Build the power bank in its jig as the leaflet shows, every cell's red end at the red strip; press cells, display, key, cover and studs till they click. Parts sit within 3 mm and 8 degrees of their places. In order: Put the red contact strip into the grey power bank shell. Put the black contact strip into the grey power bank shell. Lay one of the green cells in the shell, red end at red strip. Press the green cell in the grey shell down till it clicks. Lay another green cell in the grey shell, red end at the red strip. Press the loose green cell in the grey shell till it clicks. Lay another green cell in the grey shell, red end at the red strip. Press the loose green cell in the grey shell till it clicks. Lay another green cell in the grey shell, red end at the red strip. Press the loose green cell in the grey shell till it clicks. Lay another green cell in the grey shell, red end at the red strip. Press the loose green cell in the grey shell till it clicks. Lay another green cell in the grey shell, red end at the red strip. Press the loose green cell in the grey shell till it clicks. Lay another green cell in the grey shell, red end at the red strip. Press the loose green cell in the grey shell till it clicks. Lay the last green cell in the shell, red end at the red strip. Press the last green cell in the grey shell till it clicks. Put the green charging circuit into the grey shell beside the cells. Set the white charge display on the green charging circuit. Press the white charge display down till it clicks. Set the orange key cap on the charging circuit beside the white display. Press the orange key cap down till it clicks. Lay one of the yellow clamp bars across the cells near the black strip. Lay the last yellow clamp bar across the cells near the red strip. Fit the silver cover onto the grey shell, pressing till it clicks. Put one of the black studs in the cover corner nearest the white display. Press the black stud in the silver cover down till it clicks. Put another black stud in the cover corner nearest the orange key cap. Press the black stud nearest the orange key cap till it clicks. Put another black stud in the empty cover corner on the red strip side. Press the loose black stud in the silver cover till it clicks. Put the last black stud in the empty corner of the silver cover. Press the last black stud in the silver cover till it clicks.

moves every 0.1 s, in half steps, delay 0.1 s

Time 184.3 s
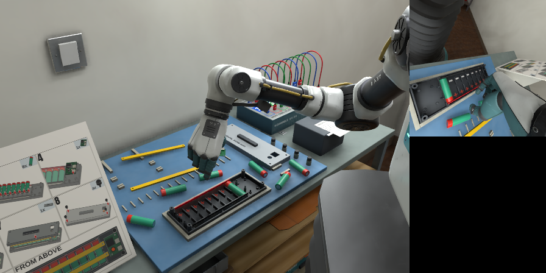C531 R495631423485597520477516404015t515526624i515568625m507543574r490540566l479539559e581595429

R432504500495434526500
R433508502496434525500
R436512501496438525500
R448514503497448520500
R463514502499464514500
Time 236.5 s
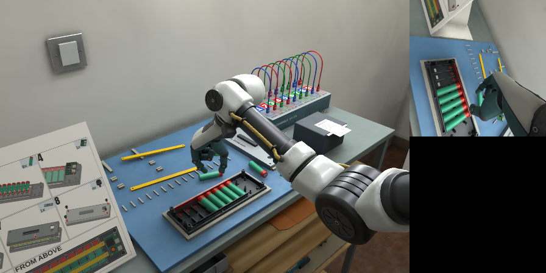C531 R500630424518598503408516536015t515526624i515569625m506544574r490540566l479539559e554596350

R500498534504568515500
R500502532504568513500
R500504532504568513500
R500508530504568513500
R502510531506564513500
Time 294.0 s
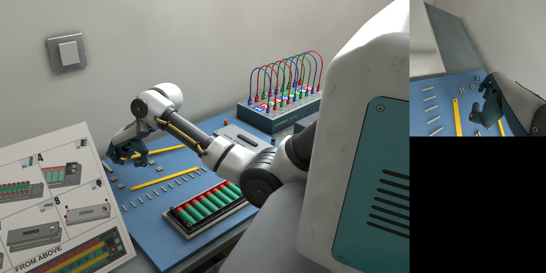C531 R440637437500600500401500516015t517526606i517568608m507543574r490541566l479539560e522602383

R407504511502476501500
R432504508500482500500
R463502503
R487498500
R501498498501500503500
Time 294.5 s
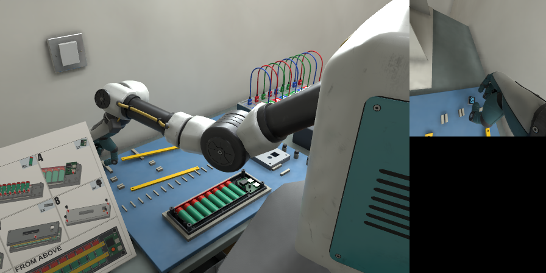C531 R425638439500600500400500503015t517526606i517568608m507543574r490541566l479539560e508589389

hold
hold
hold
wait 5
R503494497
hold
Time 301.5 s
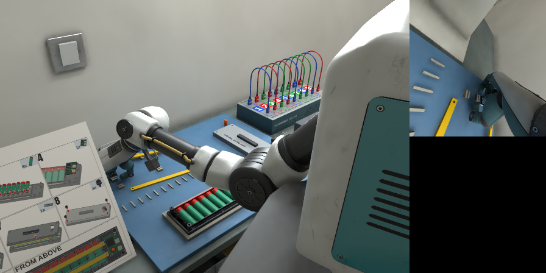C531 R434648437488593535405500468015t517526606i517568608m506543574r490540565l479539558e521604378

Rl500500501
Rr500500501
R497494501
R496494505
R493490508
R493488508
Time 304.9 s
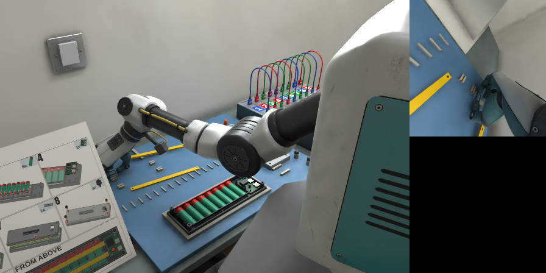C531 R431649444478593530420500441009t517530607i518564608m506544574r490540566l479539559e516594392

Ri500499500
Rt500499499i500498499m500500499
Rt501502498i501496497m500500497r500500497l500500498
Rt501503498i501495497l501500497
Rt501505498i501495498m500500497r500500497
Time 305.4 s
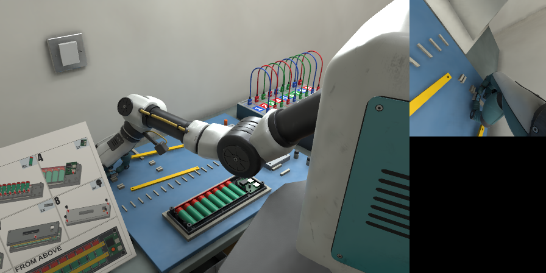C531 R431649443478593530420500441008t518530606i518562607m506544572r490540564l478539558e516594392

Ri501494498m500500497r500500497l501501498
Rm500500497r500500497l501500498
Rm500500497r500500497l500500498
hold
Rt500504498m500500497r500501497l500500498
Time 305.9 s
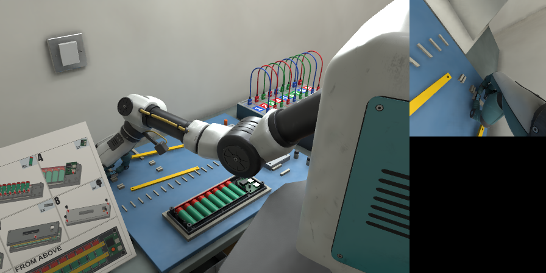C531 R431648443478593530420500441007t518531606i518562608m506544567r490540559l479540554e516594392

hold
R503496499m500500497r500501498l500501498
R511494504
R522494509
R531494514m500501499r499501499l500501499
R533496514
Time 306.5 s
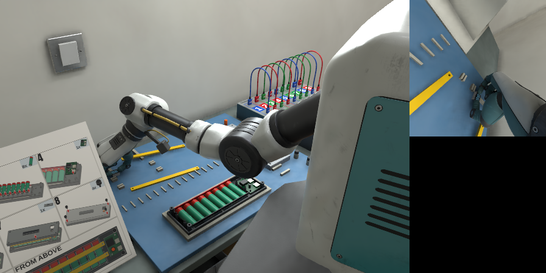C531 R433648445478593530420500441007t518531606i518562608m506544564r490541557l478541552e519596393

R527498513
R517500505m500501499r500501499
Rt500502499i501497499r500501500
Rt500499500i500499500m500499500r500499500
R501496498t500498500i500502500m500499501r500499500
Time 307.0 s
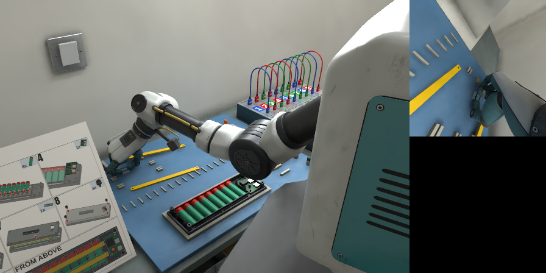C531 R438648447478593530420500441008t518531606i518562608m506545562r490542556l478541551e522597394

Rt500495501i499504499
Rt500495500i500505500
Rt499497500i499504500m500500502r500500502l500499501
Rm500499506r500501504l500499504
Rm500500506r500499505l500499503
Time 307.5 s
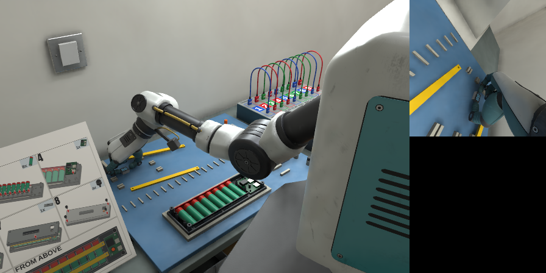C531 R438648447478593530420500441016t517525607i517568608m506544565r490541557l478541552e522597394

Rt500501500m500500506r500499503l501499505
Rm500500505r500500502l500500503
Rr500500502l500500503
Rm500500502r500500502
Rr500500502
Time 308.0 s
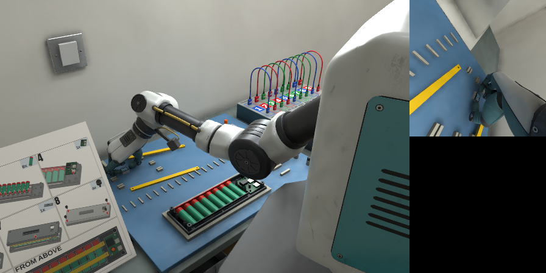C531 R438648447478593530420500441015t517526607i517568608m506544574r490541563l478540558e522597394

Rr500500502l501500501
R501486498r500500502
R501476498
R501466498r500499501l500499501
R505464497
R521460494499506497500
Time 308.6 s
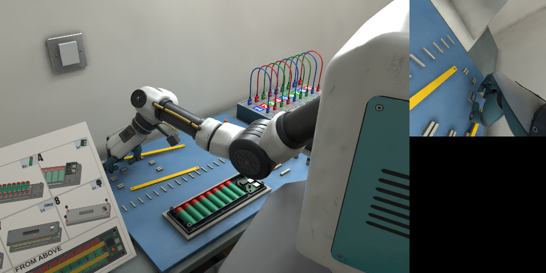C531 R438643447478593530420500441015t517526607i517568608m506544574r490540566l478539560e523597394

R540456487495512494500
R565448480492520491500
R580438477492526491500
R590436473490530491500
R590438473491530489500
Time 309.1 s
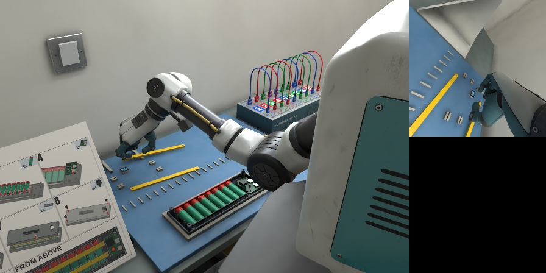C531 R454631443488595528411502455015t517526607i517568608m506544574r490540566l478539560e535605392

R592440474489530488500
R594442475489530488500
R594442473489530488500
R594444473490530486500
R596446473488530486500
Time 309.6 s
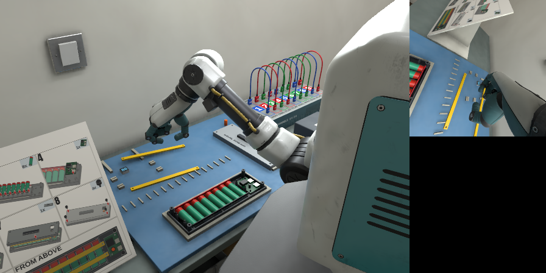C531 R480616437505598520402509481015t517526607i517568608m506544574r490540566l478539560e553608395

R594450475487530488500
R575462479490524491500
R555474484494518492500
R528486490495510494500
hold
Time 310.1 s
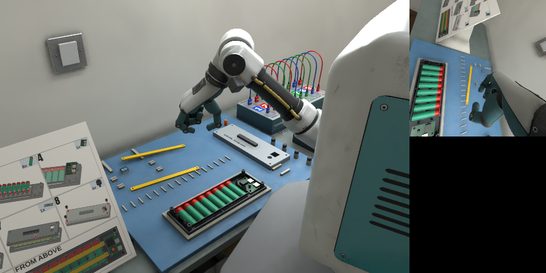C531 R495609433514598513401515497015t517526607i517568608m506544574r490540566l478539560e572603405

hold
hold
hold
hold
hold
R498498499
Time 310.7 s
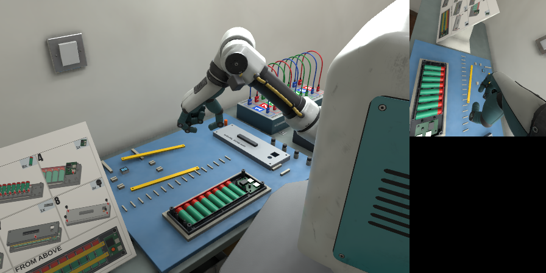C531 R495609433514598512401515496015t517526607i517568608m506544574r490540566l478539560e572602405

R496498499
hold
hold
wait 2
B499499505
B496497513
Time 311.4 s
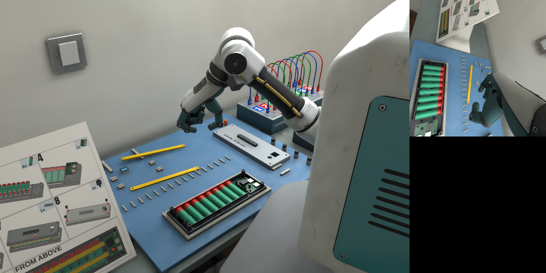C531 R494609433514598512401515496015t517526607i517568608m506544574r490540566l478539560e571602405

B494495523
B492493532
B489491541
B487489549
B485487556
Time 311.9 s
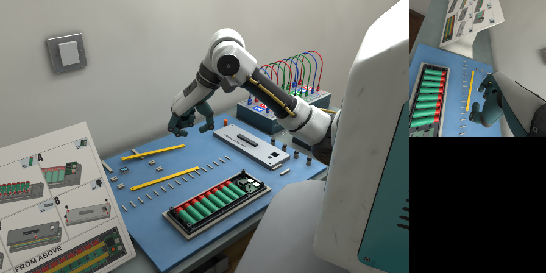C531 R486609427513598514403515483015t517526607i517568608m506544574r490540566l478539560e566602410

B484485563
B482484569
B481482574
B481482577
B480481580
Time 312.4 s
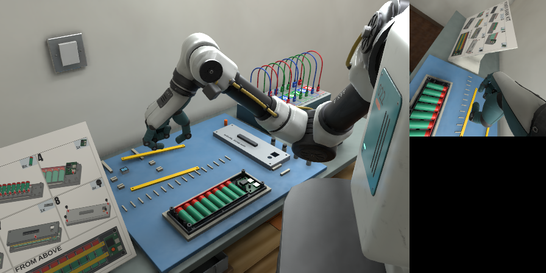C531 R472609412508598517410515458015t517526607i517568608m506544574r490540566l478539560e553602416

B480481581
B479481582
B480481581
B480481579
B481482575
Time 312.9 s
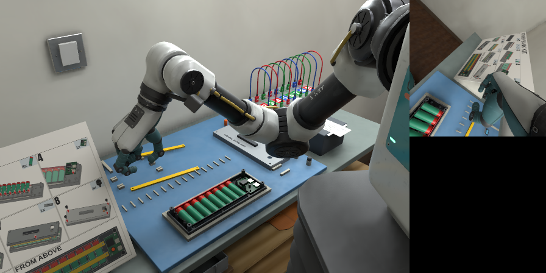C531 R461609392503598519425515435015t517526607i517568608m506544574r490540566l478539560e537602418

B482484571
B483485566
B484486561
B486488554
B488489546
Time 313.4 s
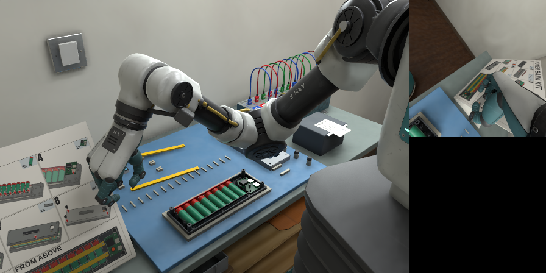C531 R457609371498598519445515418015t517526607i517568608m506544574r490540566l478539560e524603417

B490491537
B493494528
B495496520
B497498510
hold
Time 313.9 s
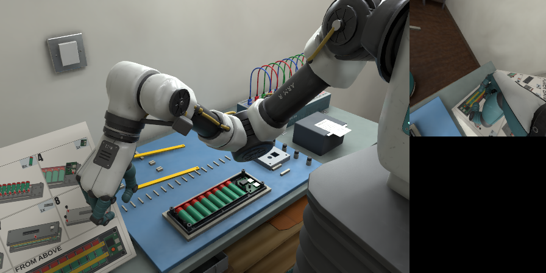C531 R457609364496598519454515413015t517526607i517568608m506544574r490540566l478539560e519603415

hold
hold
hold
hold
hold
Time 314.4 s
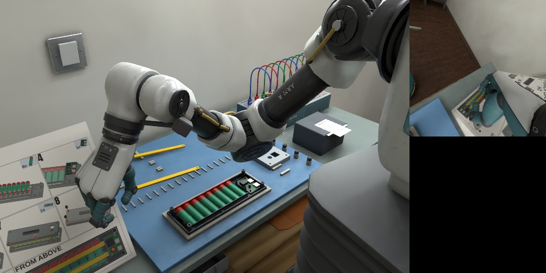C531 R457609364497598519454515413015t517526607i517568608m506544574r490540566l478539560e519602416

hold
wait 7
R498496500500502500500
R483488516500512498500
R467474534501524496500
R452446552503530495500
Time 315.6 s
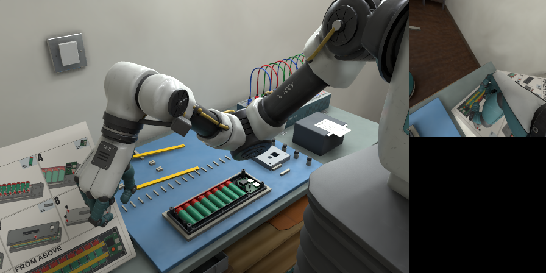C531 R454608366498598519449515415015t517526607i517568608m506544574r490540566l478539560e517599420

R447422563507532494500
R450406569509532496500
R457404571511534495500
R463406578509536496500
R466410584507540496500
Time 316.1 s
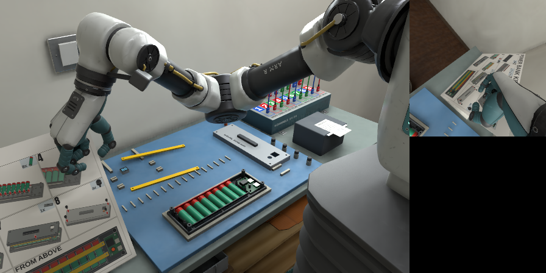C531 R443589383509597524429523434015t517526607i517568608m506544574r490540566l478539560e504580430

R462420595505550497500
R459440600501558496500
R453486601497562497500
R450532594495560497500
R453570583498554498500
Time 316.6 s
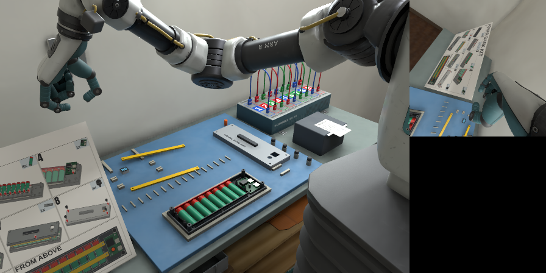C531 R432577406523596518408527472015t517526607i517568608m506544574r490540566l478539560e503566439

R459592573500546500500
R472604564503536503500
R479610560505530503500
R491610560507526505500
R501610559507522505500
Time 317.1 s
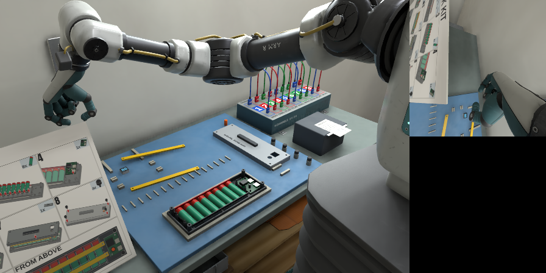C531 R424604425527596509404527507015t517526607i517568608m506544574r490540566l478539560e509571442

R510610561509518504500
R517608564511514504500
R523604564513512503500
R527600564513512503500
R524578552511508502500
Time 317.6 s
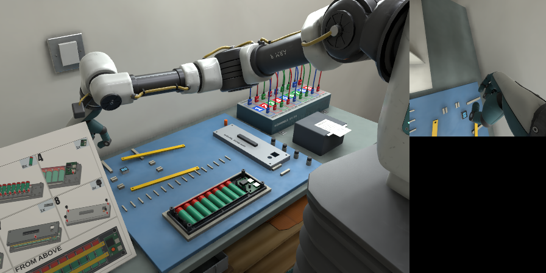C531 R427630442526596514405523522015t517526607i517568608m506544574r490540566l478539560e518576445

R521556538507506503500
R513526520
R505508505
R502498498502500500500
hold
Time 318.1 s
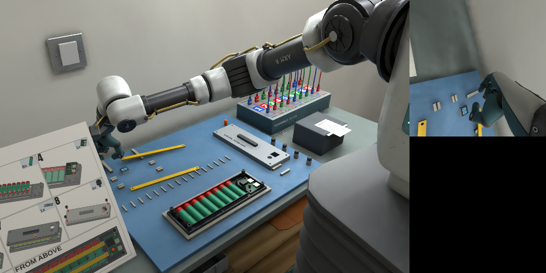C531 R430638447525595516406521525015t517526607i517568608m506544574r490540566l478539560e521578445

R502496498
hold
hold
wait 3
R502488498
R502482498
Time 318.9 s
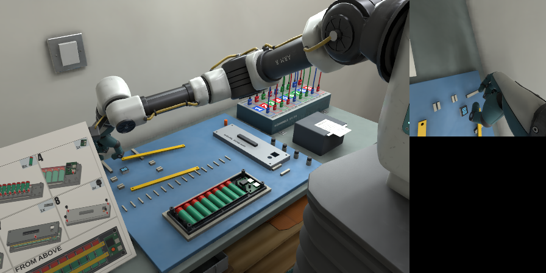C531 R430637447526595516406521525015t517526607i517568608m506544574r490540566l478539560e521578445

R502482498
hold
hold
hold
B500500499
B500502492
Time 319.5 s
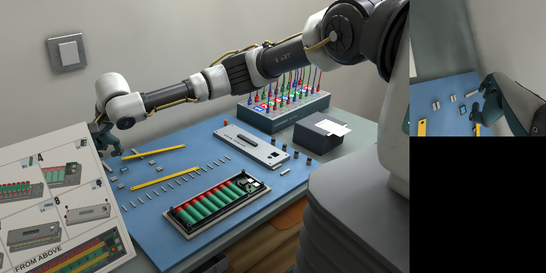C531 R430636447526595516406521526015t517526607i517568608m506544574r490540566l478539560e521577446

B500507479
B501512465
B501516451
B501519441
B501522433
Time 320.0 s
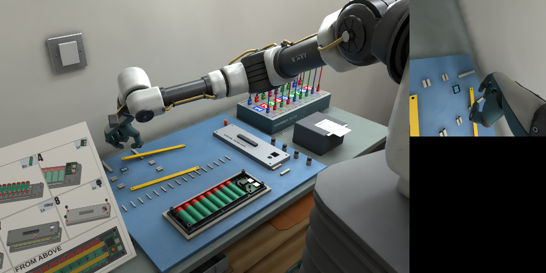C531 R449636462528595513410521539015t517526607i517568608m506544574r490540566l478539560e539576448

B502523429
B502523426
R499498498 B502522429
B502521435
B502519442
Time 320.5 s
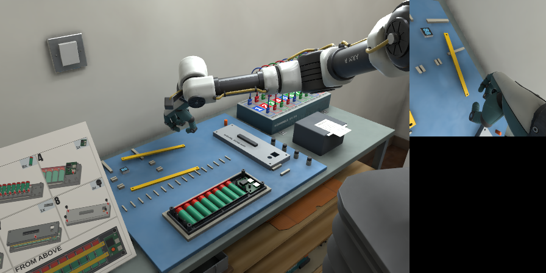C531 R488636481530595505424521561015t517526607i517568608m506544574r490540566l478539560e571577444

B501514454
B500510468
B500505483
hold
hold
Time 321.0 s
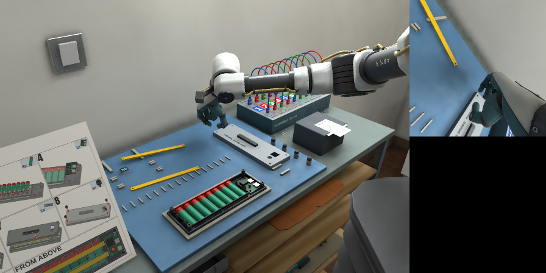C531 R504636486530595501430521569015t517526607i517568608m506544574r490540566l478539560e583577440

hold
hold
hold
hold
hold
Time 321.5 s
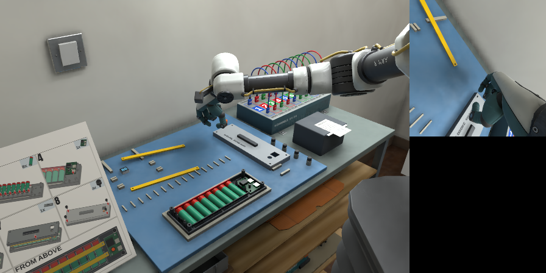C531 R504636486531595502430521569015t517526607i517568608m506544574r490540566l478539560e583577441

hold
R475496482500502503500
R446496465501504507500
R418498445502506511500
R401500436501508513500
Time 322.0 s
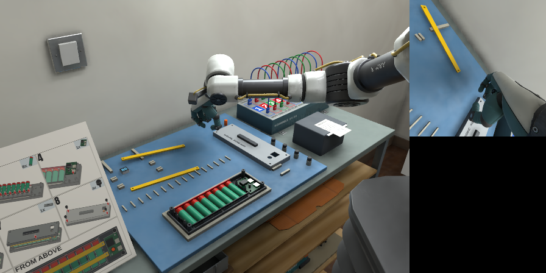C531 R495636480527596501431518570015t517526607i517568608m506544574r490540566l478539560e575586434

R393500430501508516500
R389500428501508516500
R391502431502508514500
R393502433502508514500
R394502431501508516500
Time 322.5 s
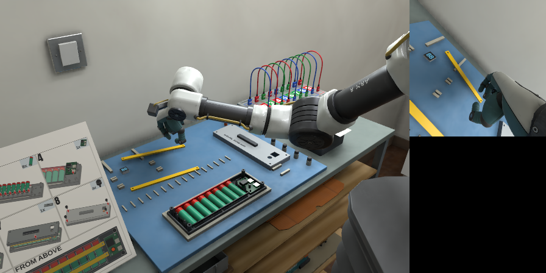C531 R465638462513599500435509576015t517526607i517568608m506544574r490540566l478539560e551597413

R393502430501510516500
R393502430502510517500
R397502432504508516500
R418502445501506513500
R441500459501504510500
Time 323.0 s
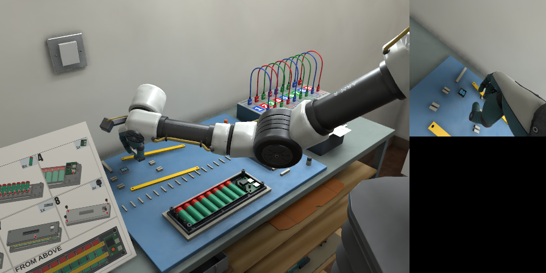C531 R442639447503600500439502580015t517526607i517568608m506544574r490540566l478539560e530592396

R470500479
R491498490
hold
hold
hold
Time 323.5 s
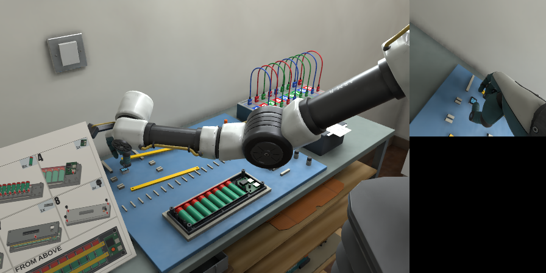C531 R438639445500600500440500580015t517526607i517568608m506544574r490540566l478539560e527590393

hold
R504496499
hold
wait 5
R508506503500502500500
R514516509
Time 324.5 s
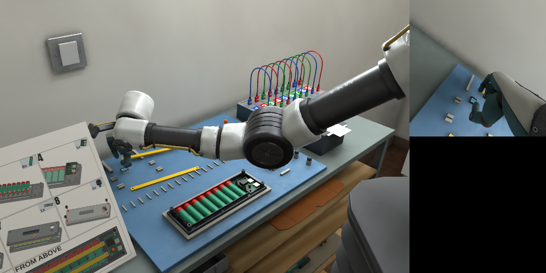C531 R438639445500600500440500580015t517526607i517568608m506544574r490540566l478539560e527590394

R514524509
R507524505
R501524499
R502522496
R502518496
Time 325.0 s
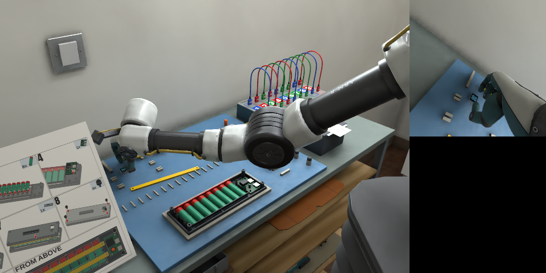C531 R439647447500600500441500581015t517526607i517568608m506544574r490540566l478539560e528590394

R503512497t500505500i500495500
R501504499
Ri501495500
Ri501495500
Ri501495500
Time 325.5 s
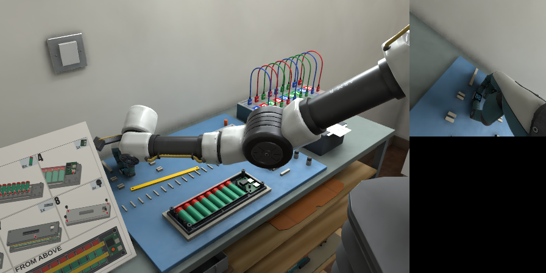C531 R439649447500600500441500581008t517531607i518563608m506544574r490540566l478539560e527590393

Rt500498499i500498499
R503496497t500501498i500497498m500500498r500501498l501501498
Rt501504497i501497497m500500497r500500497
R503496497t501504498m500500497r500500497l501501497
Rt501505499i501494498m500500497r500500497
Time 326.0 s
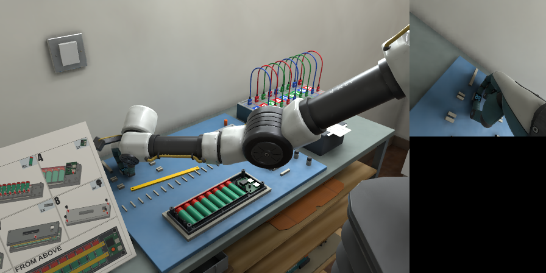C531 R439649447500600500441500581007t518531606i518562608m506544571r490540564l479540558e527590393

Rt500504499m500500497r500500497l500500498
Rm500500497r500500497l500500498
Rm500500497r500500497l500500498
hold
R503492497m500500497r500501497l500501498
